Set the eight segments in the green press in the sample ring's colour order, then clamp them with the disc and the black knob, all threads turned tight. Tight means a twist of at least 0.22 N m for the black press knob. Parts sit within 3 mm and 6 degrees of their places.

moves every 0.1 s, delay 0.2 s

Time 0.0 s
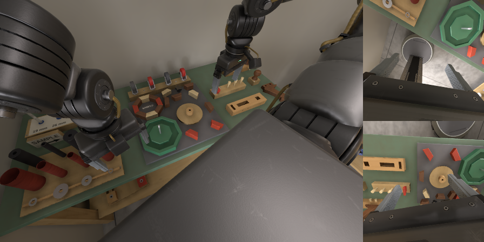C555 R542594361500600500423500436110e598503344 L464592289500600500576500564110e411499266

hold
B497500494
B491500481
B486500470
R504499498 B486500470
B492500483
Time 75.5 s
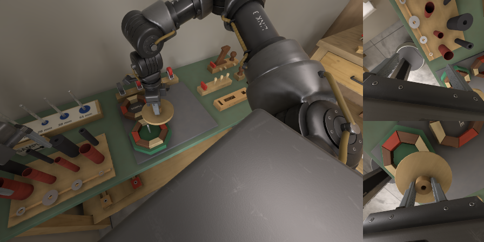C555 R473615345500600501486499599035e525521367 L404592279500600500522500598110e374502229

R486509484500490500500
R492507490499494500500e487501495
Re496499498
hold
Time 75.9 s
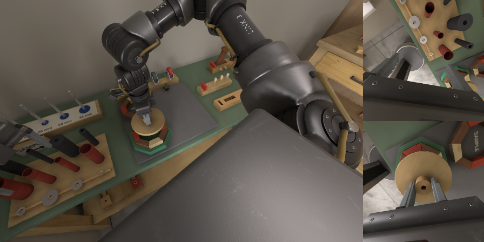C555 R465618336500600501466499594035e513523363 L404592279500600500522500598110e374502230

hold
hold
hold
R500501500
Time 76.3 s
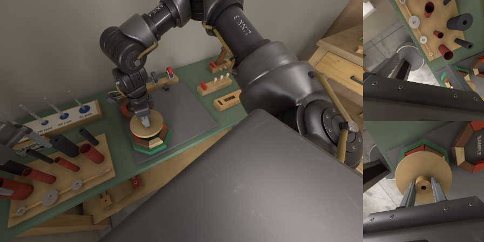C555 R464619335500600500464500593035e512523363 L404592279500600500522500598110e374502229

R500504500
R500507500
R500509500
R500512500
R501516500
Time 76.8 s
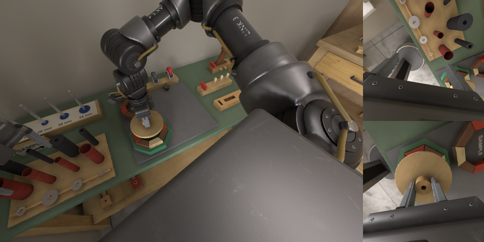C555 R464620335500600500464500593035e512524363 L404592279500600500522500598110e374502229

R501518500
R500519500
R500517500
R500513499501500500517
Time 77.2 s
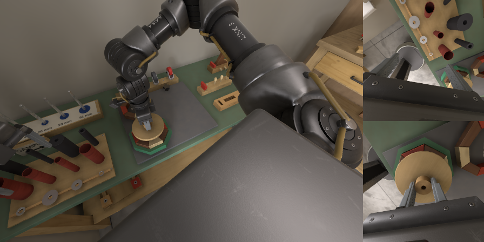C555 R464626335500600500464500593035e511529364 L404592279500600500522500598110e374502229

R500508499
hold
hold
hold
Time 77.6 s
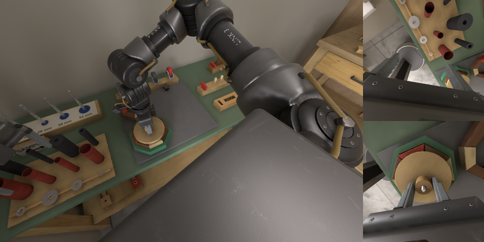C555 R464632335500600501464499593049e509533364 L404592279500600500522500598110e374502229

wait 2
R500495500
R500489500
R501480503500499500500
R501474508
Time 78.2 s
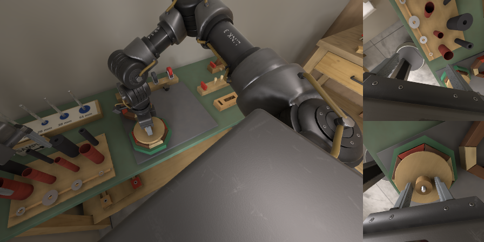C555 R464632335500600501464499593052e509533364 L404592279500600500522500598110e374502229

R503476517500498500500
R505484526500497500500
R507492537499496500500
R508497546499495500500e522496506
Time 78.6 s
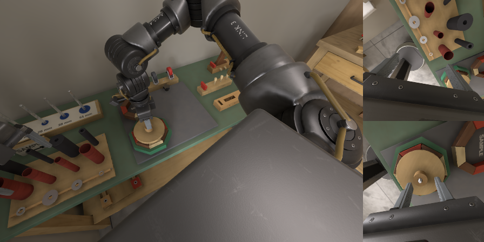C555 R465623338500600501462499593052e513526364 L404592279500600500522500598110e374502230

R509500550500494500500
R509500551501493500500
R509500551501494500500
R508501552500494500500
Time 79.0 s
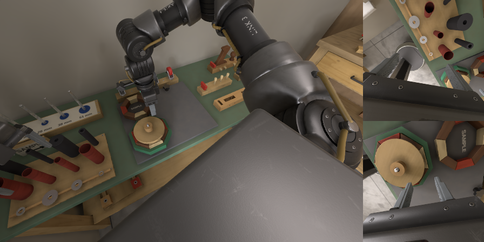C555 R467621355500600500456500590052e522525367 L404592279500600500522500598110e374502229

R509505552500494500500
R509510551501494500500
R509515552501494500500e499518504
R509520552501494500500e495523504
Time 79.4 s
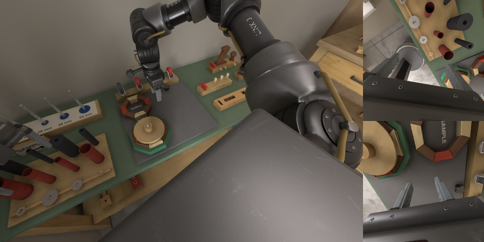C555 R471622376500600499449500586052e526526369 L404592279500600500522500598110e374502229

R509524551500494500500e492531504
R509525549500494500500
R508524544501494500500
R505519536501495500500
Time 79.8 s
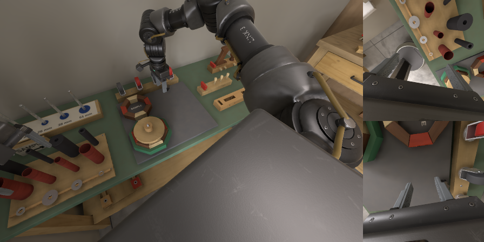C555 R474629396500600500442500581052e525535370 L404592279500600500522500598110e374502229

R503513525501497500500
R501507515501498500500
R501503507
hold
